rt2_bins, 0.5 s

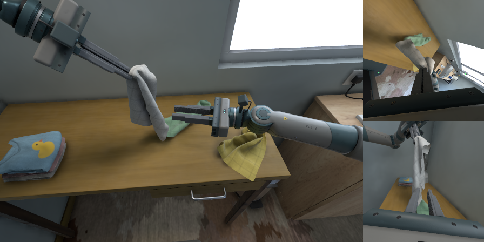R 537 -24 996, 27 96 -7, 96 -27 0, 26. L 516 95 1168, 12 -71 -70, 67 -46 58, 2. Base. Head -5 49. Camera 133 -6 1418, 65 -5 -75, -8 -100 0

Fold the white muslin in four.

0 128 145 127 130 128 109 203 128 128 128 128 128 128 246 128 128 128 128 128
